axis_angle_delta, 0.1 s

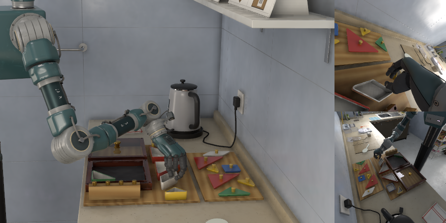R 483 -265 61, 1 -3 -100, 49 -87 3, 14, tips 15 32 125, 23 61 126, 6 61 126, -10 40 66, -21 39 59. Base. Camera -150 -1790 744, 35 90 -27, 93 -36 2

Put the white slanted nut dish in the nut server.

position: 0.3 1.8 0.4; rotation: -0.67 -0.74 0.01 0.4; gripper: 1.4; thumb: 0.1 0.0 0.0; index: 0.1 0.0 0.0; middle: 0.0 0.0 -0.1; ring: 0.0 0.1 0.0; little: 0.0 0.1 -0.1
base: 0.0 0.0 0.0
